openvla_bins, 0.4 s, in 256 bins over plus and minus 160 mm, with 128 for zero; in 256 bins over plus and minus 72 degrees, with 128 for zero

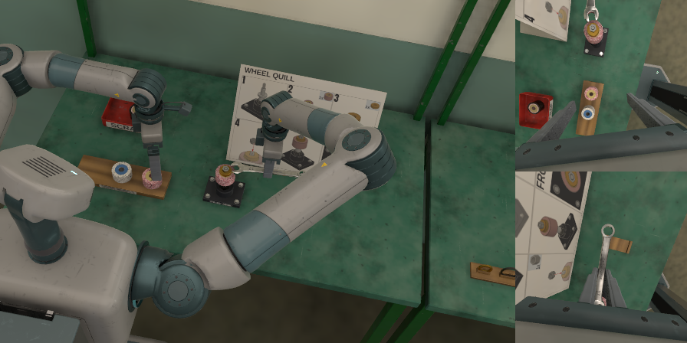R 29 -4 1618, -9 57 82, -9 81 -58, 17. L -268 -42 1528, -8 57 82, 14 82 -55, 122. Base. Camera 1442, 8 -58 -81

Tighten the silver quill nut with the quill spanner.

127 128 129 128 128 128 18 92 128 119 127 128 128 255 128 128 128
